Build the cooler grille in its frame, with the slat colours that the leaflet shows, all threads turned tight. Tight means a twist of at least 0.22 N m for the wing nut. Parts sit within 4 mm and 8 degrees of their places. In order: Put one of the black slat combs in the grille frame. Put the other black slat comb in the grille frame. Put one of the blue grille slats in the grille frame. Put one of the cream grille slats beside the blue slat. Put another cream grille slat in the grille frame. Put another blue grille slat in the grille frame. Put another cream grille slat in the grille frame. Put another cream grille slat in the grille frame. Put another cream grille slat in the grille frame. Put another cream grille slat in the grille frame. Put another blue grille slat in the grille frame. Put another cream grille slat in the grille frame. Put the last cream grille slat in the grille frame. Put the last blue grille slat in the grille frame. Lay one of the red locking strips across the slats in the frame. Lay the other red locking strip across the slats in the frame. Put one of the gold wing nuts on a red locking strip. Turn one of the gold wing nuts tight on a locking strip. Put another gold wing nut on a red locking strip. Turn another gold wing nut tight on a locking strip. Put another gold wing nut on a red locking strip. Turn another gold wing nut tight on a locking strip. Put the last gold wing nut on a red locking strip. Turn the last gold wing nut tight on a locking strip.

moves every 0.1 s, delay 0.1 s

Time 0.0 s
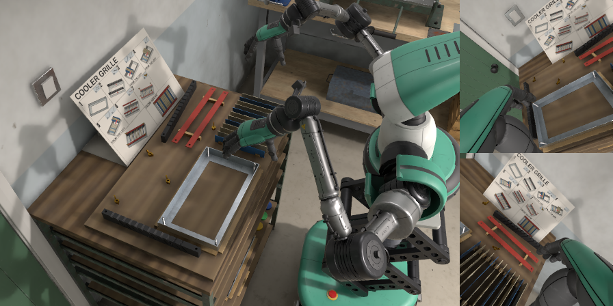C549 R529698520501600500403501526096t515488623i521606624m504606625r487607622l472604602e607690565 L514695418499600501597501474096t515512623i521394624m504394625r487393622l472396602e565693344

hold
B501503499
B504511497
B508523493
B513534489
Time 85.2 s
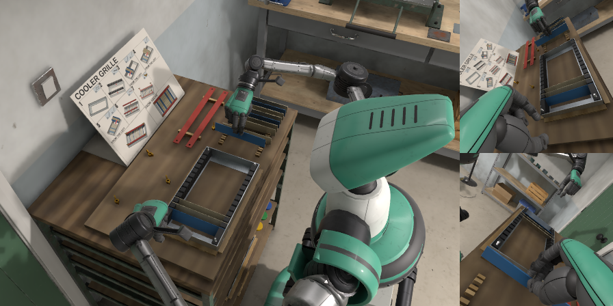C549 R507743480490596472461471413000t515541624i523553625m506552625r490542556l478541552e600717517 L459721376502600506492506400012t515472624i515434626m507456574r490460566l479461560e505702291

R479498453489500504500
R478501453488500504500e481508498
R478504453489500505500e480509497
R479505453489499504500e478511496
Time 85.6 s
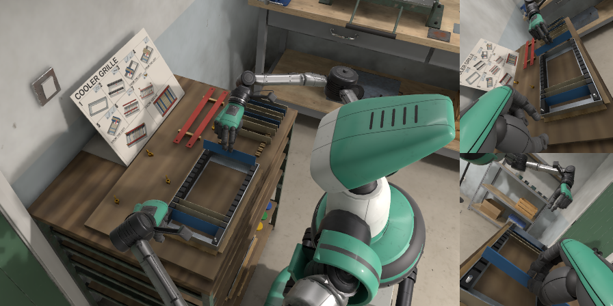C549 R498743460485589458463455418000t515540624i523553625m506552625r490542556l478541551e592720516 L459721376502600506492506400012t515472624i515434626m507456574r490460566l479461560e505702291

R479505453489500504500e476514494
R478506453489500504500e475516493
R479506454489500504500e475517491
R481509459490500503500
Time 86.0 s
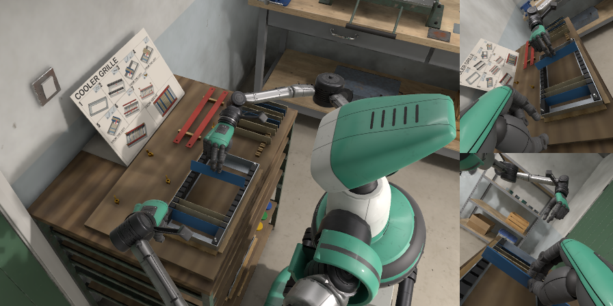C549 R489746440482581445466442426000t515540624i523553625m506552625r490542556l478541551e581727513 L459721376502600506492506400012t515472624i515434626m507456574r490460566l479461560e505702291

R484508467492500503500
R491509479495500502500
R496507490
R499504497499501501500
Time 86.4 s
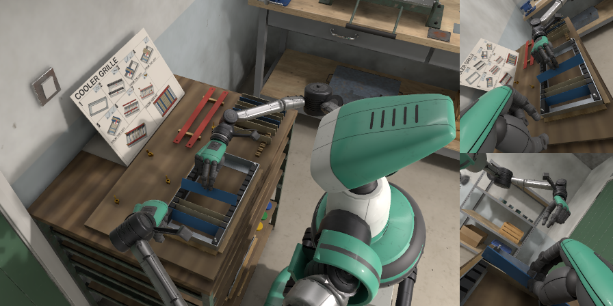C549 R485749430480576438468436431000t515540624i523553625m506552625r490542556l478541551e576732509 L459721376502600506492506400012t515472624i515434626m507456574r490460566l479461560e505702291

hold
Rt500514494r500501500l500500499
hold
R500500500
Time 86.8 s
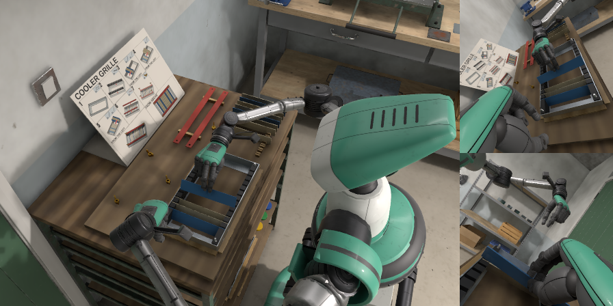C549 R485749430479576438468435431000t515541623i523553625m506552625r490543556l478541551e576733509 L459721376502600506492506400012t515472624i515434626m507456574r490460566l479461560e505702291

R500503499500497501500
R499505498501494503500
R497506497
R497505497
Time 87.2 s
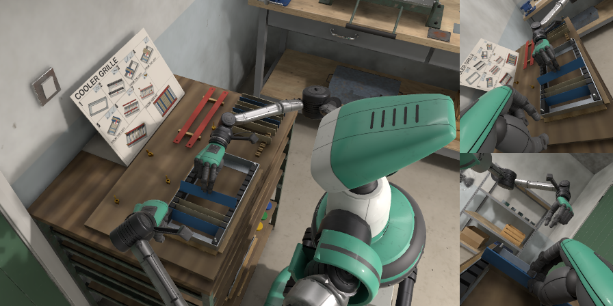C549 R484751429480576438473435429000t515541623i523553625m506552625r490543556l478541551e574734508 L459721376502600506492506400012t515472624i515434626m507456574r490460566l479461560e505702291

R497504498
R497503499
R498503498
R499504497501501501500
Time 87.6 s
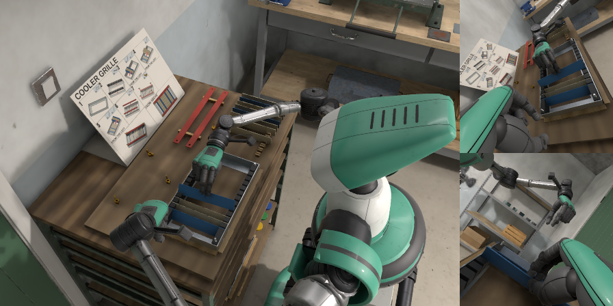C549 R483752428481576438473435429000t515541623i523553625m506552625r490543556l478541551e573735507 L459721376502600506492506400012t515472624i515434626m507456574r490460566l479461560e505702291

R499506496501502503500
R499508494501503504500
R499510493501503503500e501501500
R499511492501502502500
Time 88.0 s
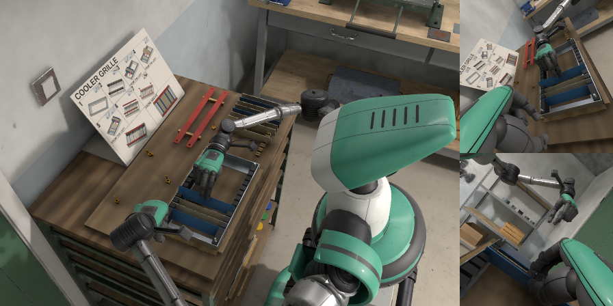C549 R483755426476576439474435429000t515541623i523553625m506552625r490543556l478541551e573736507 L459721376502600506492506400012t515472624i515434626m507456574r490460566l479461560e505702291

R499509493
R499507495
R499503497
R500501499
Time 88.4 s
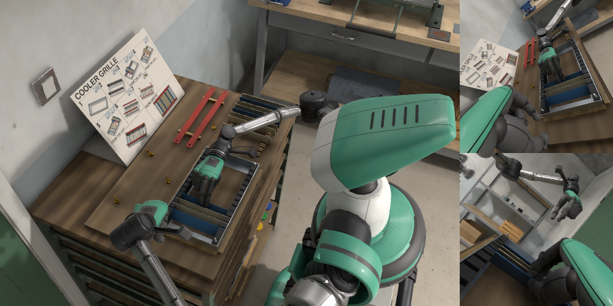C549 R482759424474576440474435429000t515541623i523553625m506552625r490543556l478541551e573737507 L459721376502600506492506400012t515472624i515434626m507456574r490460566l479461560e505702291

hold
hold
Rt500510497i500495498m500495498
R500499500t500503499i500498499m500498499
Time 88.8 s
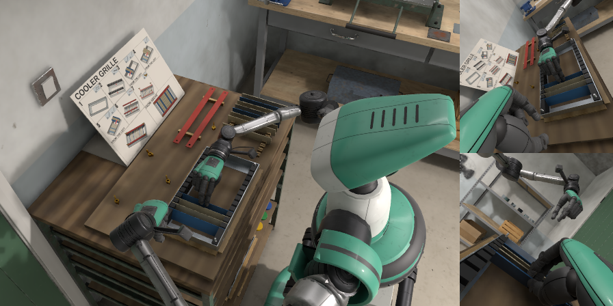C549 R482759424474576440474435429000t515541623i523553625m506552625r490543556l478541551e573737506 L459721376502600506492506400012t515472624i515434626m507456574r490460566l479461560e505702291

R501498501t500499500i500501500m500501500
R501498501i499502500
R501496503t500499500i499502500m500502500
R502493505t500499500i500502500
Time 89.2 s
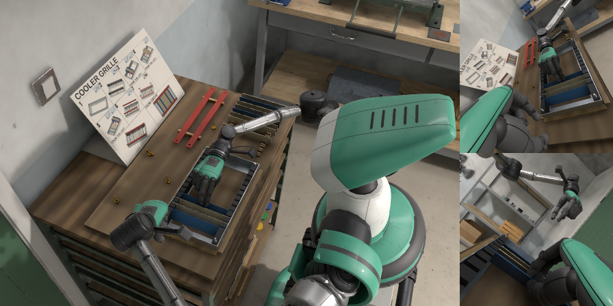C549 R482758424474576440474435429001t515539624i523555625m506554625r490543556l478541551e573737507 L459721376502600506492506400012t515472624i515434626m507456574r490460566l479461560e505702291

R505488511501500500500i500501500
R508485517502500499500t500499500i500501500m500503500r500499502l500499502
R513486528505500498500t500499500i501501500m500503500r500497504l500499503
R517490537507501497500t500498500i501502500r501497505l501498506e522480513
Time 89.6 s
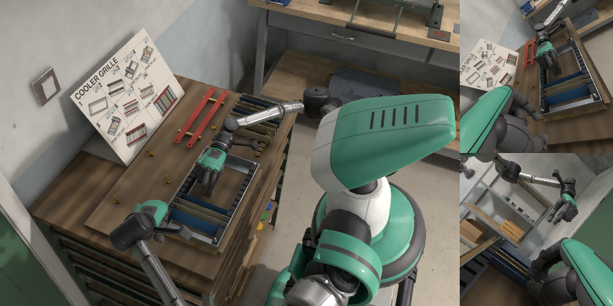C549 R485754429475577442473437427004t515538624i523557625m506556625r490542557l478541552e576735509 L459721376502600506492506400012t515472624i515434626m507456574r490460566l479461560e505702291

R520494544509501496500r500499506l501500504e526478513
R522497547511501495500m500501500l501500502
R523499547511501494500r500501503l500500502
R522499547511501494500r500500502
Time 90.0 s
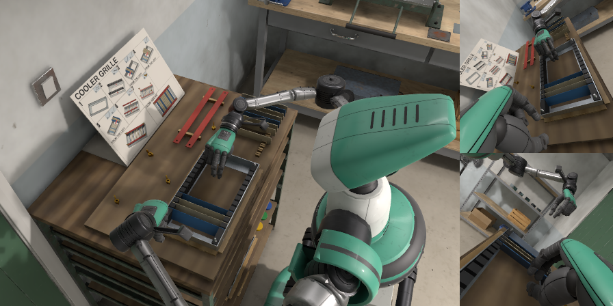C549 R493752448478586453469448420007t515536624i524558625m506558625r490540564l479540556e586727514 L459721376502600506492506400012t515472624i515434626m507456574r490460566l479461560e505702291

R521499548511500494500r500500502l500500502
R521499548512500494500e520485504
R522500548512501494500
R522500548511501495500l501500501
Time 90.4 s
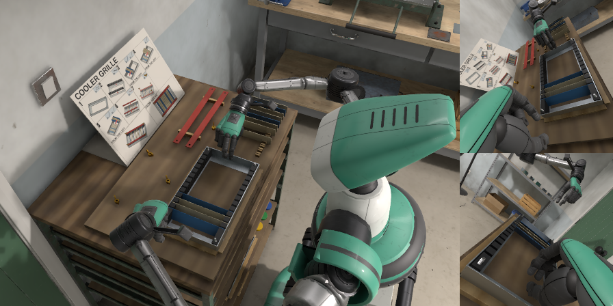C549 R502752468485593468465464414007t515536624i524558625m506558625r490540566l478540559e596721516 L459721376502600506492506400012t515472624i515434626m507456574r490460566l479461560e505702291

R521500548511501495500
R521500547511501494500l500499501
R520501545511501494500
R518502540510500495500
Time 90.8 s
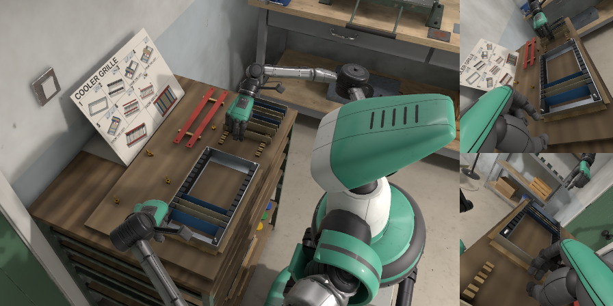C549 R511752488491598482461480410007t515536624i524558625m506558625r490540566l479539560e603718517 L459721376502600506492506400012t515472624i515434626m507456574r490460566l479461560e505702291

R513502529507500496500
R508502517505500498500
R504501507
R501500502
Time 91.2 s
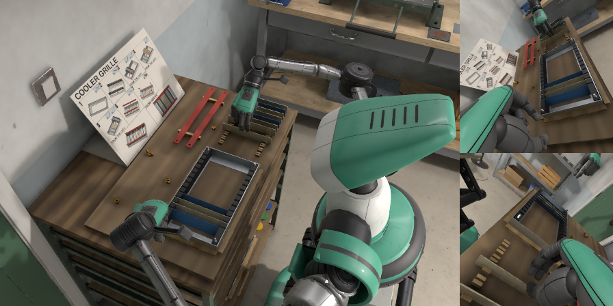C549 R516753500495600492460490409007t515536624i524558625m506558625r490540566l478539560e606717516 L459721376502600506492506400012t515472624i515434626m507456574r490460566l479461560e505702291

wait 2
R500500500
hold
R500501500
R500503500
R500507500
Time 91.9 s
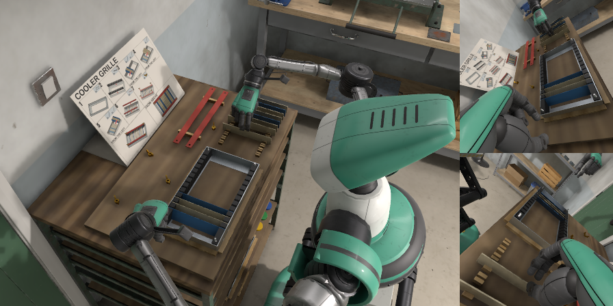C549 R516753500495600492460491409007t515536624i524558625m506558625r490540566l478539560e606717517 L459721376502600506492506400012t515472624i515434626m507456574r490460566l479461560e505702291

R500509500499501499500
R500510500
R500509500500500500500t500501500i500498500m500497500
R500507500t500503500i500496500m500495500
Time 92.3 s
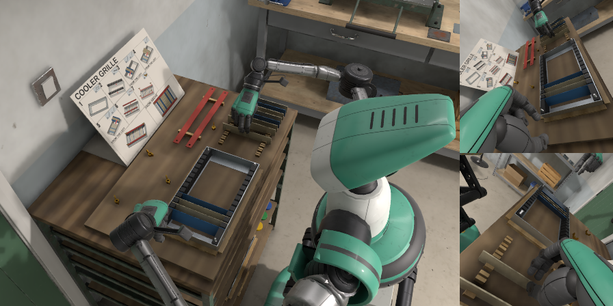C549 R516757500496600491459490409007t515536624i524558625m506558625r490540566l478539560e606718516 L459721376502600506492506400012t515472624i515434626m507456574r490460566l479461560e505702291

Rt500503501m500495500
R500501499t500503501i500496500m500495500
Rt500504500i500496500m500496500
Rt500501499i500498500m500499499
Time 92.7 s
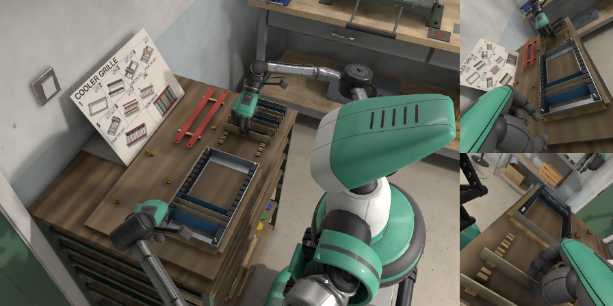C549 R516759500496600491460490409001t515538625i524554625m507553626r490540566l478539560e606718516 L459721376502600506492506400012t515472624i515434626m507456574r490460566l479461560e505702291

Rt501508497i499499499m499497498r500500499l501500499
Rt502514495i498496498m499494497r500500497l501500497
R501496500t502518493i498494497m499492496
R500491500t502516494r500500497l501500497e501496500
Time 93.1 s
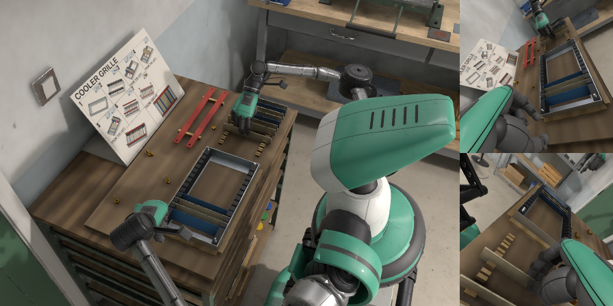C549 R516759500496600491460491409000t515540624i523553625m506553625r490540565l479539559e606718516 L459721376502600506492506400012t515472624i515434626m507456574r490460566l479461560e505702291

R499482498499500500500i499493497m499491495r500500497l501501497e500494500
R498476495498500500500r500500497e498495500
R493475484496500501500m500492496r500500497l500500498e493495501
R488479473493500503500r500500497l500500498e491498501
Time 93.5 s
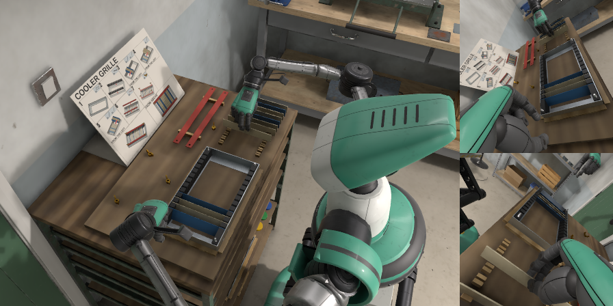C549 R516752499496599490460489409000t515540624i523553625m505552625r490540561l479540555e605716516 L459721376502600506492506400012t515472624i515434626m507456574r490460566l479461560e505702291

R483484463490500504500
R480487457488500504500
R479491454488499504500r500501498l500501499
R479493453488499504500
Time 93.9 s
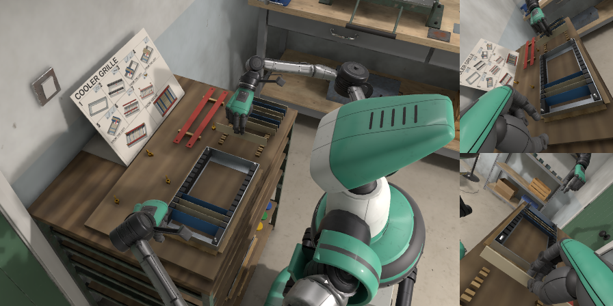C549 R508745482491597476461474412000t515540624i523553625m507552625r490540558l479540553e599717517 L459721376502600506492506400012t515472624i515434626m507456574r490460566l479461560e505702291

R479497453487500504500
R479500453487500505500t501515494r499501499l500501499e483509498
R479503454487500505500e482510497
R479505453487500505500e480512496
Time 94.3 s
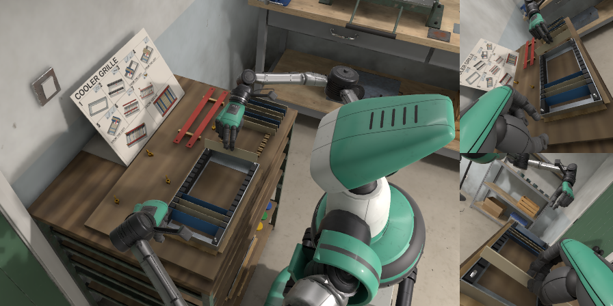C549 R499744462486590459463457418000t515540624i523553625m507552625r490541557l478541551e592721516 L459721376502600506492506400012t515472624i515434626m507456574r490460566l479461560e505702291

R478507453487500504500r500502499
R479508454488500504500
R481508460489500504500
R485509467491500504500
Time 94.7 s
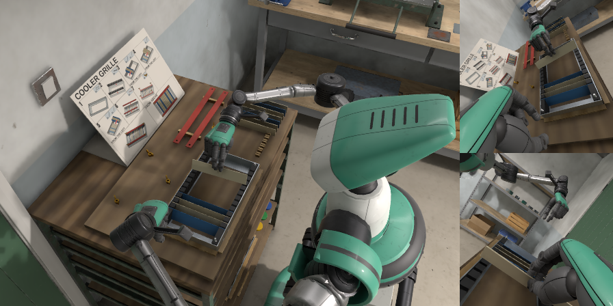C549 R491746444482582446466443425000t515540624i523553625m507552625r490543556l478541551e584726514 L459721376502600506492506400012t515472624i515434626m507456574r490460566l479461560e505702291

R490509479494501503500
R496508490497501501500e496514495
R499504497e500509497
Re500504499
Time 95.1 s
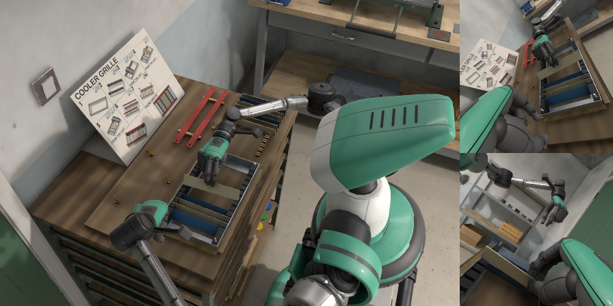C549 R487749434479576439468435431000t515540624i523553625m507552625r490543556l478541551e579733511 L459721376502600506492506400012t515472624i515434626m507456574r490460566l479461560e505702291

hold
hold
R500502499500499502500
R499505498500498503500
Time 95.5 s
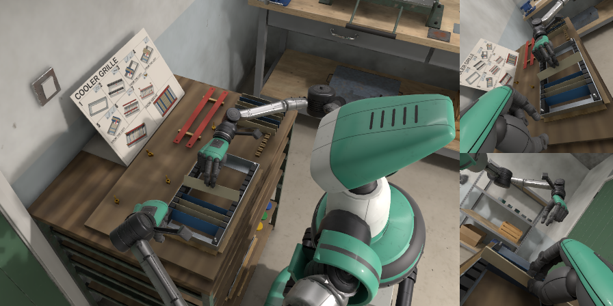C549 R486750434479576439468435431000t515540624i523553625m507552625r490543556l478541551e579734510 L459721376502600506492506400012t515472624i515434626m507456574r490460566l479461560e505702291

R498506497
R497505497
R496505498
R497503499
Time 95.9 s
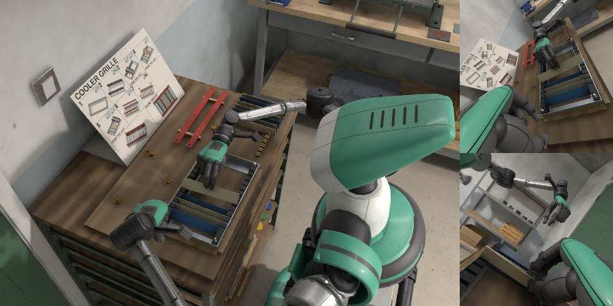C549 R485752433478576438470435430000t515540624i523553625m507552625r490543556l478541551e578736509 L459721376502600506492506400012t515472624i515434626m507456574r490460566l479461560e505702291

R498503498500501501500
R499504498
R499506496501502503500
R499507494502503503500
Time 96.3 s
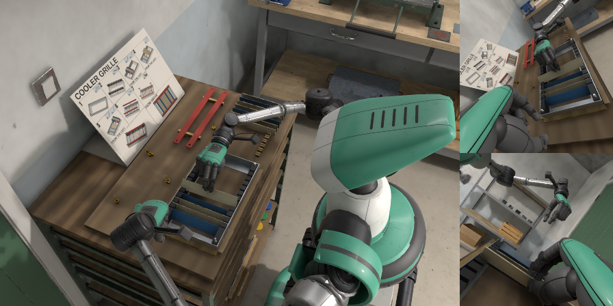C549 R485753432478575438470434431000t515541624i523553625m507552625r490543556l478541551e578737509 L459721376502600506492506400012t515472624i515434626m507456574r490460566l479461560e505702291

R499510492502503503500
R499511492
R499510493
R498507495500500501500
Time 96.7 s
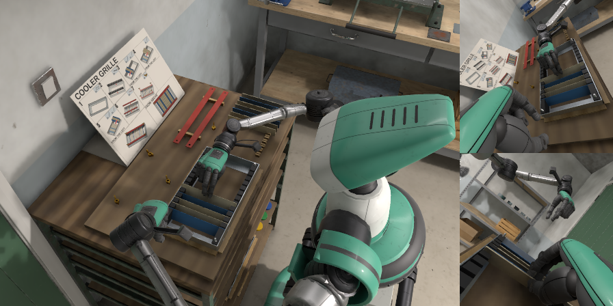C549 R484757430473576441470435430000t515541624i523553625m507552625r490543556l478541551e578738508 L459721376502600506492506400012t515472624i515434626m507456574r490460566l479461560e505702291

hold
R500501499
hold
hold
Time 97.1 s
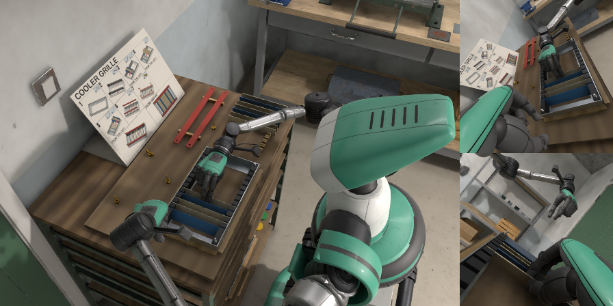C549 R484759428472575441471434430000t515541624i523553625m507552625r490543556l478541551e578740508 L459721376502600506492506400012t515472624i515434626m507456574r490460566l479461560e505702291

hold
Rt500507498i499497499m499495498
R500499500t500499500i500499500m500499500
R500499501i500501500m500501500
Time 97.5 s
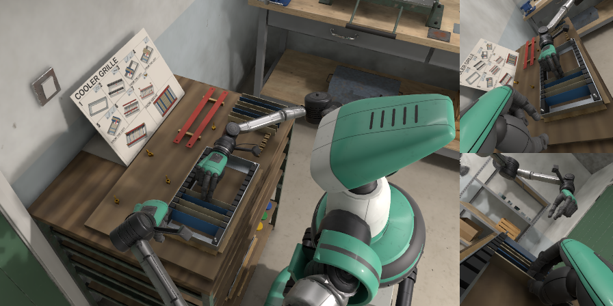C549 R484759428472576441471434430000t515540624i523553625m506553625r490543556l478541551e578740508 L459721376502600506492506400012t515472624i515434626m507456574r490460566l479461560e505702291

R501498501t500499500i500502500m500502500
R501496502t500499500i500503500m500502500e501494502
R502492504t500498500m500502500
R505487511502500499500
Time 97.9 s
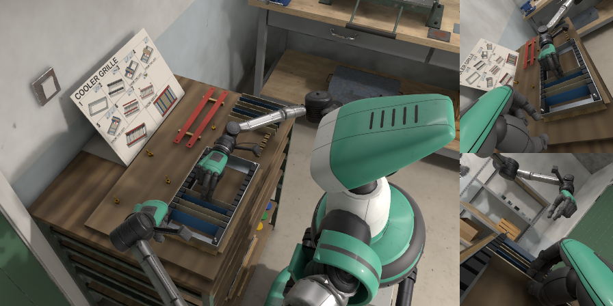C549 R484758429472576441471434430002t515538624i524556625m506555626r490543556l478541551e578739508 L459721376502600506492506400012t515472624i515434626m507456574r490460566l479461560e505702291

R509485519503500498500m500502500
R514487532506500497500i500501500m500503500r500499502l501498503
R519492541508500496500t500499500r500498506l501498506
R522496547509500496500i500501500r500499504l500499504e527480511
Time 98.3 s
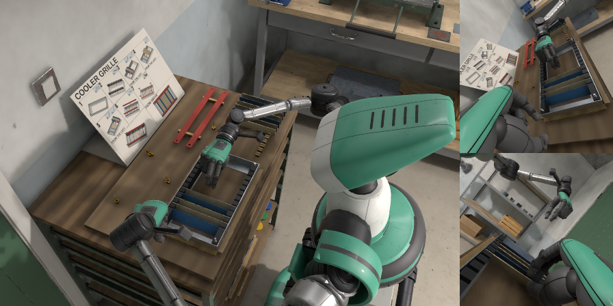C549 R488753439474580446469440426006t515536624i524557625m506558626r490542557l479540553e582734511 L459721376502600506492506400012t515472624i515434626m507456574r490460566l479461560e505702291

R523499549509500495500r500499506l500500502
R523500550510500495500i500501500r500499505l500500502
R523500551511500495500r500498503
R523500550510500495500r500500502
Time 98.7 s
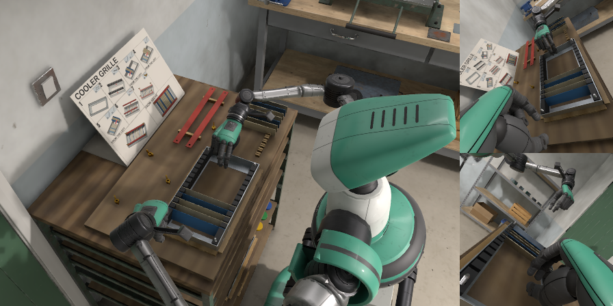C549 R498753460479588457465452419008t515536624i524558625m506559626r490541565l478539557e594726515 L459721376502600506492506400012t515472624i515434626m507456574r490460566l479461560e505702291

R523500550510500495500r500500501l500500502
R523500550510500495500e517486502
R523500550510500494500
R522500550510500494500l501500501
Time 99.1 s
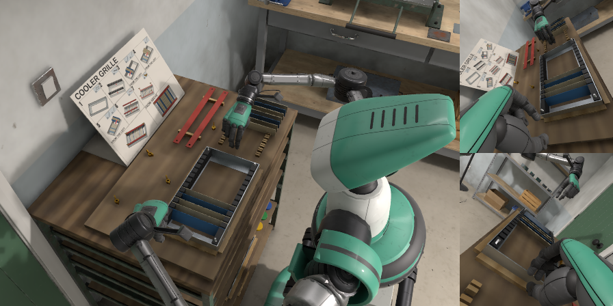C549 R508753481485594470462466414008t515536624i524558625m506559626r490540566l478539559e602721516 L459721376502600506492506400012t515472624i515434626m507456574r490460566l479461560e505702291

R522500550511500495500
R522500549510500495500
R521500545510500495500
R515500534507500496500
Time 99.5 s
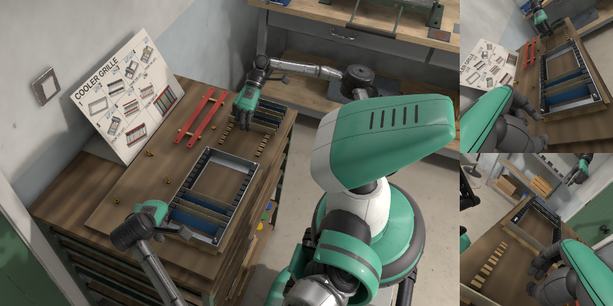C549 R518753504492599485460483410008t515536624i524558625m506559626r490540566l479539560e608718516 L459721376502600506492506400012t515472624i515434626m507456574r490460566l479461560e505702291

R509500522505500497500
R504500510
hold
R500500500
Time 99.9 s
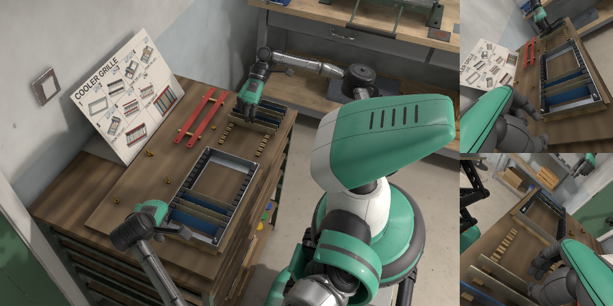C549 R521753510495599489460488409008t515536624i524558625m506559626r490540566l479539560e608718516 L459721376502600506492506400012t515472624i515434626m507456574r490460566l479461560e505702291

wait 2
R500501500
R500503500
R501506500
R501509500501499500500
R501510500
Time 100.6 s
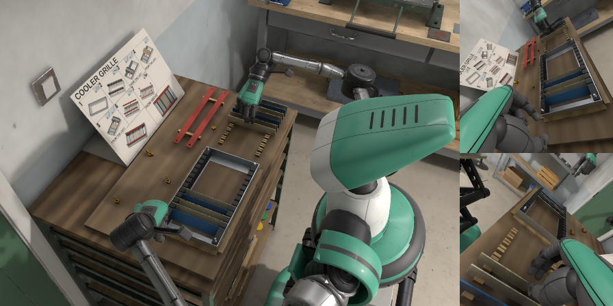C549 R521755510495599489460488409008t515536624i524558625m506559626r490540566l479539560e608718516 L459721376502600506492506400012t515472624i515434626m507456574r490460566l479461560e505702291

R500510499t500502500i500498500m500497499
R500507499t500504500i500496500m500494499
R500503500t500504500i500496500m500495500
Rt500504500i500496500m500496500
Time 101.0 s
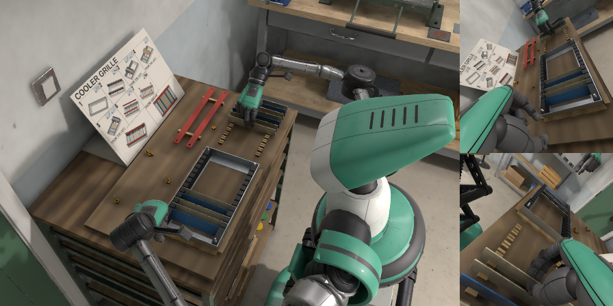C549 R521759510495599490460489409002t515538624i524556625m506555625r490540566l479539560e608719516 L459721376502600506492506400012t515472624i515434626m507456574r490460566l479461560e505702291

R500500500t500499500i500496500m500501500
Rt501503499i500499500m500498499
Rt501510496i499497498m499495497r500500498l500500498
R500499500t502517494i498494497m499492497r500500497
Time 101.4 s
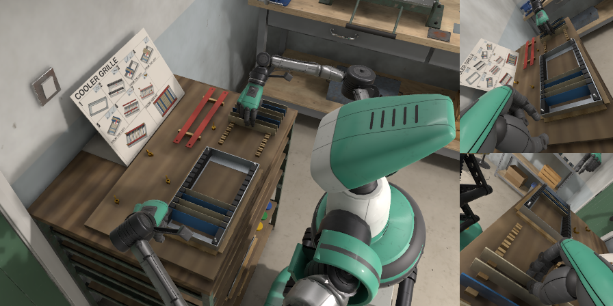C549 R521759510495599490460489409000t515538624i524553626m507554625r490540566l479539560e608719516 L459721376502600506492506400012t515472624i515434626m507456574r490460566l479461560e505702291

R500496500t502516494m499493497r500500497l501500497
R500491500r500500497
R500482499i498493497m500492496r500500497l501500498
R499474498499500501500r500500497l500500498
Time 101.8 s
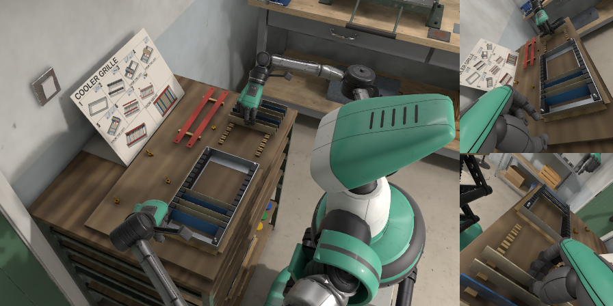C549 R521758510495599490460489409000t515541624i523553625m506553625r490540562l479539557e608718516 L459721376502600506492506400012t515472624i515434626m507456574r490460566l479461560e505702291

R496473490497500501500r500500497l500500498
R492477481495500501500e497495500
R486484469493500502500t501515494r500501497l500501498
R482489460491500503500
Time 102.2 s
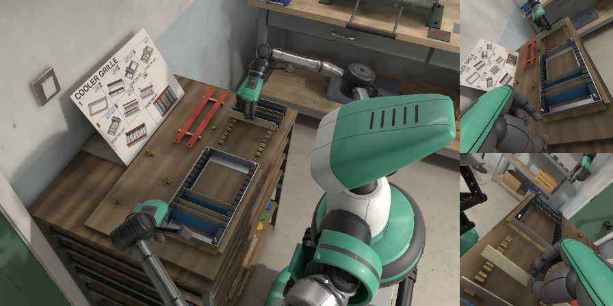C549 R519748506494599486461485409000t515541624i523553625m507553625r490540559l479539554e607717516 L459721376502600506492506400012t515472624i515434626m507456574r490460566l479461560e505702291

R480495454489500504500
R479495454489500504500r499501499l500501498
R479495453488500504500
R479496453488500504500e486506500
